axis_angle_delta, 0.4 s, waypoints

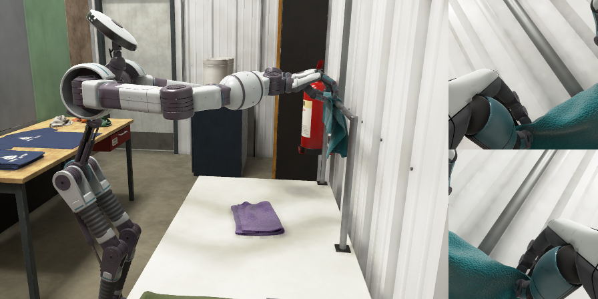R 1065 -89 1279, 77 1 -64, 64 0 77, 4, tips 22 48 151, 30 73 153, 6 73 154. L 1063 112 1280, 76 1 -65, -65 -1 -76, 4, tips 22 -47 152, 30 -71 154, 6 -73 154. Base. Camera 857 -1805 1502, -13 96 -26, 99 14 0

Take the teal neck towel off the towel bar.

right position: -0.6 0.0 0.5; rotation: 0.03 0.87 0.49 0.1; gripper: 0.0; thumb: 0.0 0.3 -0.1; index: 0.0 -0.4 -0.1; middle: 0.0 -0.1 0.0
left position: -0.6 0.0 0.4; rotation: 0.01 0.97 -0.24 0.1; gripper: 0.0; thumb: 0.0 -0.5 -0.2; index: 0.0 0.7 -0.2; middle: 0.0 0.1 0.0
base: 0.0 0.0 0.0
